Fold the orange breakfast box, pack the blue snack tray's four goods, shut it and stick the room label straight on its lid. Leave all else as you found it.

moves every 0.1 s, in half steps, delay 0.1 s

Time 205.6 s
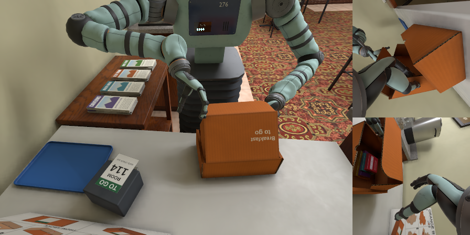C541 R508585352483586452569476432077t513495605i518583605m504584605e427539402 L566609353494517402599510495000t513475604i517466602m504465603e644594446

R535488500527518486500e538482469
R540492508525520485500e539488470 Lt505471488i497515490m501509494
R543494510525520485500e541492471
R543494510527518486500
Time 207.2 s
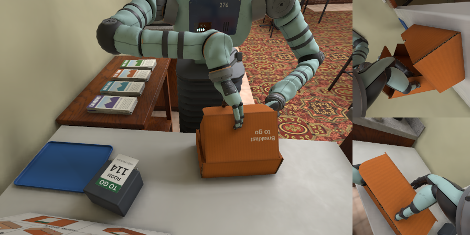C541 R537594356508599513529510405078t513494604i518584605m504584605e453542388 L567610354494517402599510495000t514475604i517466602m504465603e644595446

hold
R496500502498500499500
Ri500498501
Rt500502500m500499500
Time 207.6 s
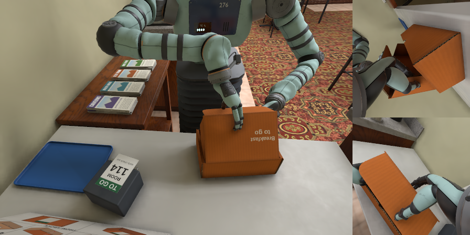C541 R537595356509599512528509405078t513494604i518585605m504584605e452543388 L567610354494517402599510495000t514475604i517466602m504465603e644595446

R499500502 Lt504478492i498511493m501508494
Ri500497501 Lt501492498i499504498m500503498
L499496502t500501500i500499500m500499500
Lt500501500m500499500
Rt500502501 Lt500501500i500498501m501498500
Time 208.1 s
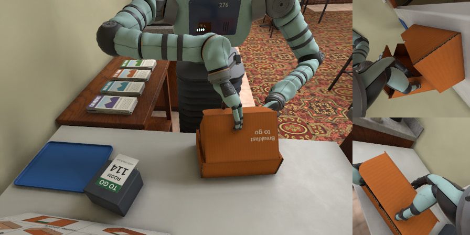C541 R537595356509599511528508404077t513494604i518585605m504584605e453543388 L567610354494517402599510495001t514478604i517465603m503464603e644595446

Ri500497501 Lt500501499i500498501m500497500
Lt500504499i501493501m500492500
Ri500497500 Lt499508500i501482501m500484502
Rt500503500i500496500 Lt499513500i501476501m500481501
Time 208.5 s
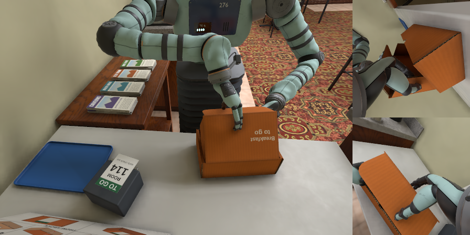C541 R537595356509599511528508404077t513494605i518584606m504584605e453543388 L567610353494517402599510495013t514482604i518458604m504455604e644595446

Lt499508501i500481501
Lt500502501i500488501m500488501
Lt500497500m500493501
Rt499502501 Lt500495500
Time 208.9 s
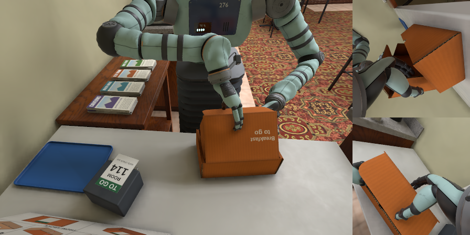C541 R537595356509599512528509405076t513495604i518584605m504583605e453543388 L567610353494517402599510495038t513489605i518438606m504438605e644595446

L498498503t500496500
L499496509
L500490538
L504486570
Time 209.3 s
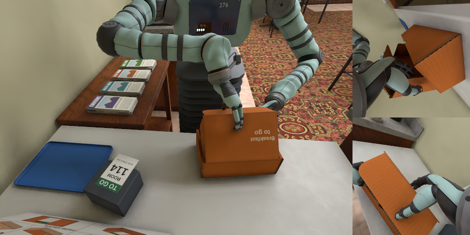C541 R537595356509599512529509405075t513495605i518583605m504583605e453543388 L567609357494517402599510495035t513485605i518437606m504437605e645594449

L508484582
Rt499501500 L517484580
L537488567
R497500501 L556490550
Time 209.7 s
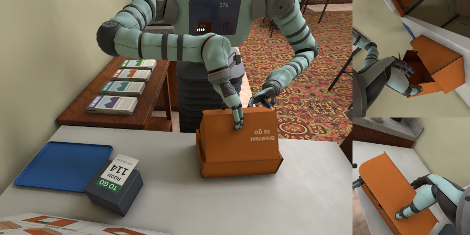C541 R537595356509599511529509405075t513496605i518583605m504583605e453543388 L572606374494517402599510495035t513485605i518437606m504437605e648590467

R492512493500498500500 L569468521
R490526485498494499500i500497501 L573448495
R492534483497494498500i500498501 L544460489
R490538485494496499500 L513484494
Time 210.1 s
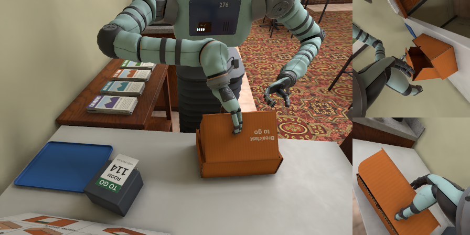C541 R536599353509599510531507405077t514494604i518583605m504583605e452547389 L585599375493517402599510495035t513485605i518437606m504437605e656580473

R492538493486498496500
R495536501478500494500
R495534511475500492500
R496532518475500492500t497504500
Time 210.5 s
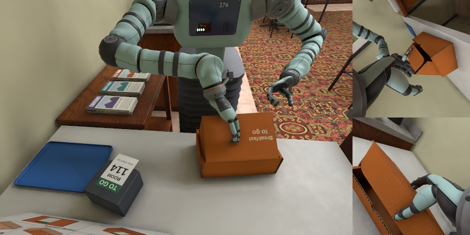C541 R535607353514599496532492406078t514493604i518584605m504584605e449556392 L585599375494517402599510495035t513485605i518437606m504437605e655580473

R496532521485498493500
R497532520498498499500t497504500i500496501
R498524515516500505500t497504501i500495501m500498501
R501516510529500510500t498505501
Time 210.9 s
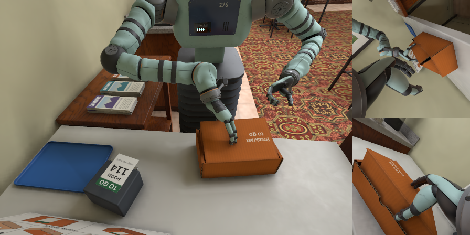C541 R535612356515599493532489406080t512494604i518585605m504588604e448561394 L585599375494517402599510495035t513485605i518437606m504437605e655580473

R501514505535500512500i500495501m500495501
R501512503533500511500m500493502
R501506503522500506500t501500501i500502500m500491502
Rt502498500i500503499m500490503
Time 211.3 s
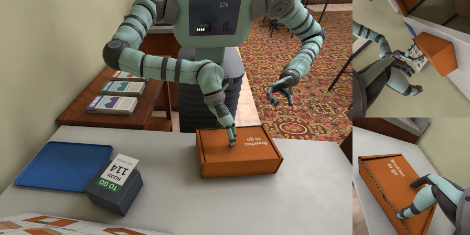C541 R535613357508599511532508405075t511498605i518581606m503589604e452556391 L585599375494517402599510495035t513485605i518437606m504437605e655580473

Rt502498500m500489503
Rm500488503
Rt500499500i500501500m500487503
Rm500487503
R497506505t500502500i500496500m500490502
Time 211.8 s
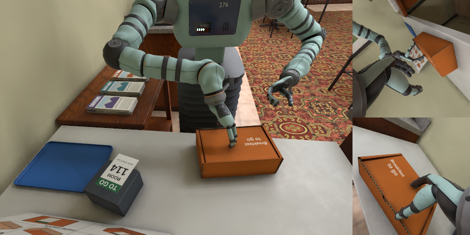C541 R535613356508599511532508405078t513495605i518584605m503588604e452556391 L585599375494517402599510495035t513485605i518437606m504437605e655580473

R485476498t500508500i500490500m500488501e491472495
R474444489506502501500t500510500i500488500m500486501
R464450490492508502500t500509500i500489500m500489500
R455478501479516504500t500508499i500488500m500488500
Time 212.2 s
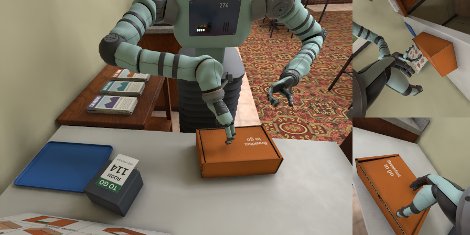C541 R531606354507599512530509405058t513504605i518573605m503576606e448550391 L585599375494517402599510495035t513485605i518437606m504437605e655580473

R443492505474520505500t500509500i500488500m500488500
R432496503471520506500t500509500i500495500m500488500
R428500503471520506500t500510500i500495500m500494500
R426502502471522506500t500500499m500499500
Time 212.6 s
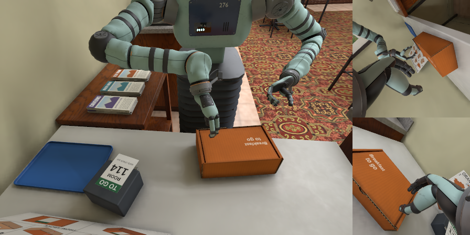C541 R518605354504599490516489402035t513514605i518562606m503561606e438552396 L585599375494517402599510495035t513485605i518437606m504437605e655580473

R426500502471522506500t500505499i500493499m500497499
R426500502471520506500t500503500i500499500m500498500e461516533
R426502502471520506500t500505499i500498499m500498499e465516535
R428502503470522507500t501510498i500495499m500496499e468522534
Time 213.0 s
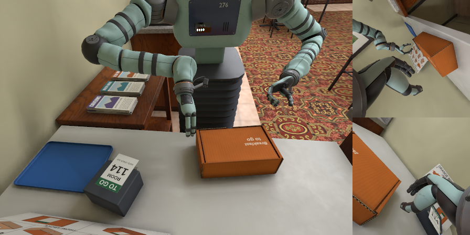C541 R502605353497595468502468405027t513518604i518557605m503559605e429556403 L585599375494517402599510495035t513485605i518437606m504437605e655580473

R428502503468522506500t500501500i500501500m500499500e469524535
R426502502469520505500m500501501e473524537
R426502502471520506500i500504501e475522537
R429504501471522506500m500501500e479524534
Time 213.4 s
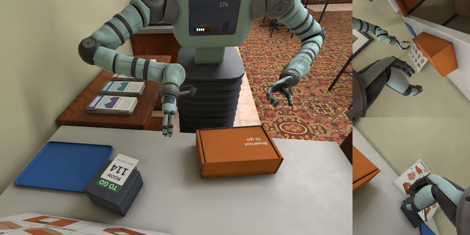C541 R485605353488585449489447416024t513521604i518557605m503558605e422560412 L585599375494517402599510495035t513485605i518437606m504437605e655580473

R429502501470522507500e482524534
R432502501470522507500e485524533
R446504500471520506500e496532526
R460508497474518505500e506536518
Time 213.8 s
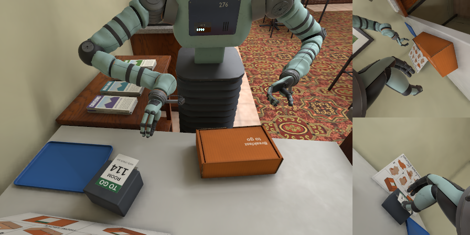C541 R470606352474571434479429432026t513520604i518558605m503558605e419566418 L585599375494517402599510495035t513485605i518437606m504437605e655580473

R457524479484512504500e504518505
R452538464e500496496
R467526473e501492494
R488508493
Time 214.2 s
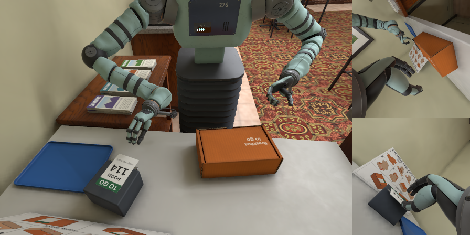C541 R460612346468563429477423441026t513520604i518558605m503558605e420567419 L585599375494517402599510495035t513485605i518437606m504437605e655580473

hold
hold
R492504486
R484514469
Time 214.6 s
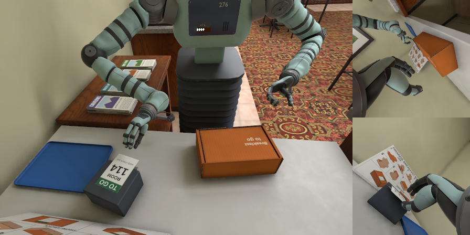C541 R460613346468563429476423441026t513520604i518558605m503558605e420567418 L585599375494517402599510495035t513485605i518437606m504437605e655580473

R484516465
R485514467
R490508482
hold
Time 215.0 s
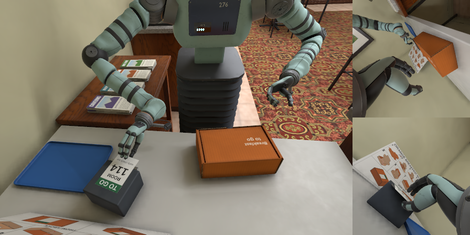C541 R456617338468563430476423441026t513520604i518558605m503558605e422567416 L585599375494517402599510495035t513485605i518437606m504437605e655580473

hold
Rt500503500i500497500m500497500
Rt500505500i500494500m500495500
Rm500495500
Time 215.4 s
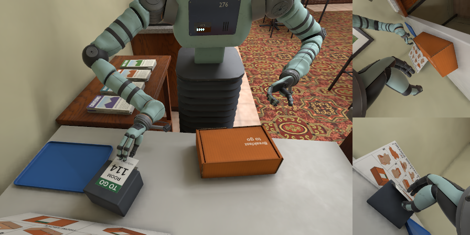C541 R456617338468563430476423441023t513521604i518557606m503557605e422567416 L585599375494517402599510495035t513485605i518437606m504437605e655580473

Rt500504500i500494500m500495500
Rt500503500i500494500m500495500
Rt500503500i500494500m500495500
Rt500504500i500494500m500495500
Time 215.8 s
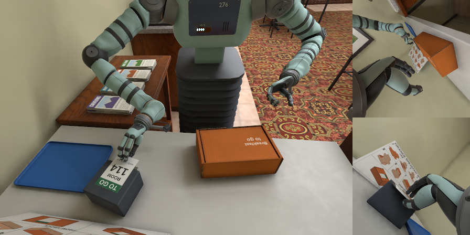C541 R456617338468563430476423441011t513526604i518550606m503551605e422567416 L585599375494517402599510495035t513485605i518437606m504437605e655580473

Rt500504500i500494500m500495500
Rt500504500i500494499m500495500
Rt500504500i500497499m500495500
hold
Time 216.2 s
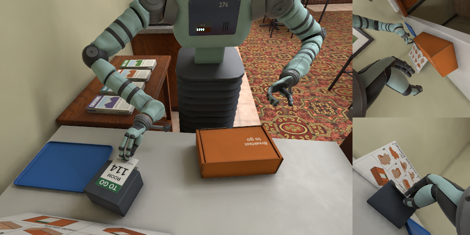C541 R456617338468563429476423441004t513528605i518545606m503545606e422567416 L585599375494517402599510495035t513485605i518437606m504437605e655580473

Rt500507497i499494498m500498498
Rt501509497
hold
Ri499494498m500497499
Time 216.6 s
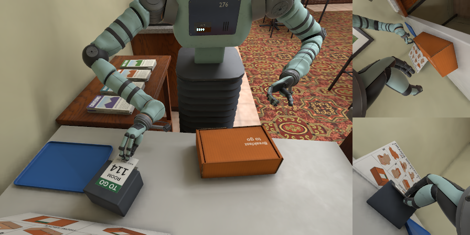C541 R456616338468563429477423441001t513530604i518543606m503545605e422567416 L585599375494517402599510495035t513485605i518437606m504437605e655580473

hold
Rt501509497i499493497m500497499
R499496502t501510496i500492497
R499480502t501511496m501496498e496486495
R499462502t501511496i499491497e490476497
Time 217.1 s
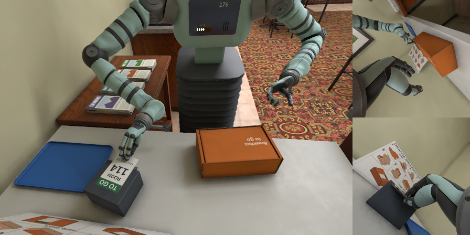C541 R456615338468563429476423441000t513532603i518543606m503543605e422565416 L585599375494517402599510495035t513485605i518437606m504437605e655580473

R501444505498500499500t501510497i498490496e485474502
R506430513497500501500t501511496i498489495m500496498e482472506
R510422518496500502500e482472506
R515418521495500501500t502512496i501490496m500496498e485472505
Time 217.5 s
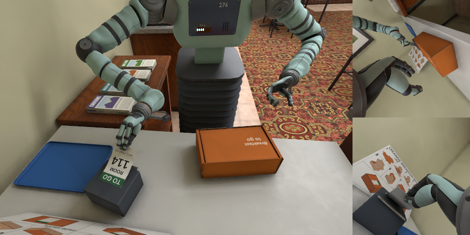C541 R457601340468562428477422442000t512533603i515541605m504542604e418559417 L585599375494517402599510495035t513485605i518437606m504437605e655580473

R536430522493498503500e499490497
R560446520492494502500e516510486
R580470518490488501500e528526477
R590490517490484501500e538532472
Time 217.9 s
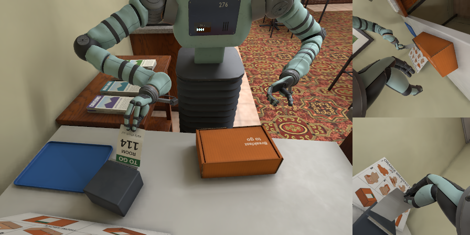C541 R469590344471558424480418446000t512532604i520539605m504543605e420560414 L585599375494517402599510495035t513485605i518437606m504437605e655580473

R596496519492482502500t503514494i497494497e546536470
R599498518492482502500e552536468
R599500518492482502500e556536469
R599500518493484500500e561532469
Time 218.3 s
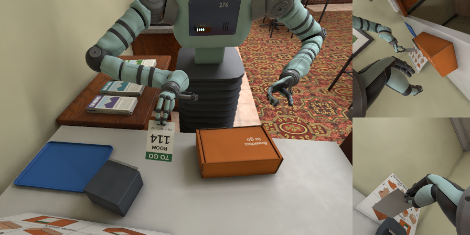C541 R492589348481552417489415449000t511533603i519540605m504543605e431568408 L585599375494517402599510495035t513485605i518437606m504437605e655580473

R600500516493484500500t504513495i498491496m500495497e563526470
R600498516493482500500e566522472 L499494502
R597498517493482500500e568518473 L494480494507500500500
R596500519493482500500e568514476 L490466485519498500500
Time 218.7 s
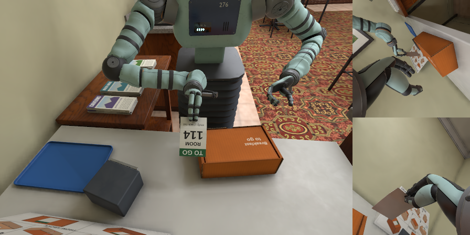C541 R514589351491548413495412453000t511533603i518541605m503543604e446574401 L585597374494519402599510496035t513485605i518437606m504437605e657578470

R593500517492480502500e566506477 L488476477528498500500
R585502514492480502500e562500479 L488496474532498501500
R569516514490488501500e557512490 L486504473535498500500
R549532511488494500500 L484502472536498498500
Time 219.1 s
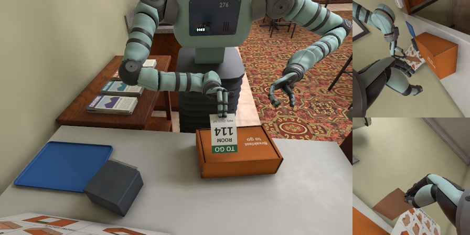C541 R534591354500541409502409459000t511533603i518541605m503543604e460576398 L582596368495541409599511500035t513485605i518437606m504437605e665565450

R525540508491496499500 L485502470537498497500
R506540506494498499500t505513495 L485504470538498500500
R497538510 L485504470538498500500
R496530514 L485504470536498498500
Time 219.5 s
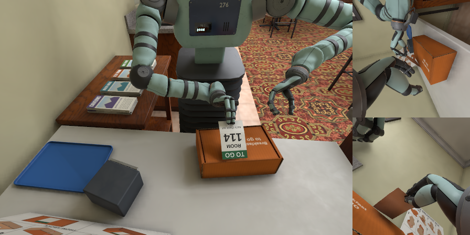C541 R537601355502536407502407464000t512533603i518541605m503543604e465582401 L579599362498565424599509505035t513485605i518437606m504437605e664553430

R499526518 L485502470536498498500
R497526520e507512511 L484504469538498500500
R496526521e505512510 L484504469538498500500
R496522521 L484504469538498500500
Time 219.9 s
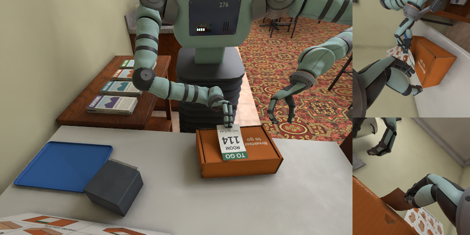C541 R537607359502536407502407464000t512533603i518541605m503543604e466585404 L577602355500583445599507509035t513485605i518437606m504437605e659544416

R498512515 L484504469537496501500
L482504468537496501500
L485506467538498500500
L485504470533498499500
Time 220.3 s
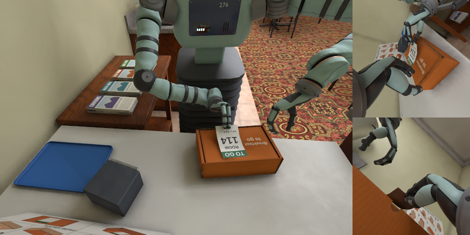C541 R537609360502536407502407464000t512533603i518541605m503543604e466587405 L574604348501595470599503513035t513485605i518437606m504437605e652540404

Rt506513495 L489500484521498501500
hold
hold
hold
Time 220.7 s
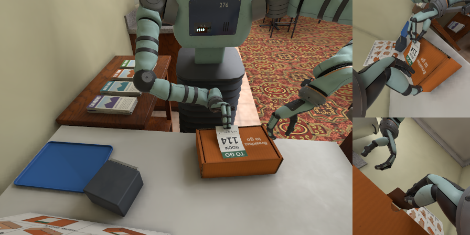C541 R537609360502537407502407463000t512533603i518541605m503543604e466587405 L573605346500598479599503514035t513485605i518437606m504437605e649540401

hold
hold
R497498501
R497498501
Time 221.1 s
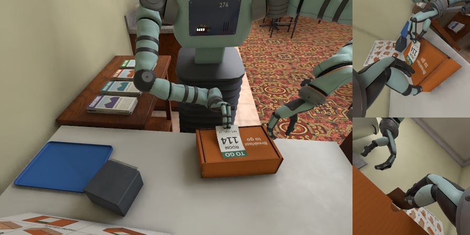C541 R537609360502537407502407463000t512533603i518541605m503543604e466587405 L573605346500598479599503514035t513485605i518437606m504437605e649540401

hold
hold
R502496504500506500500 L457500490
R506496506500512500500 L415504479
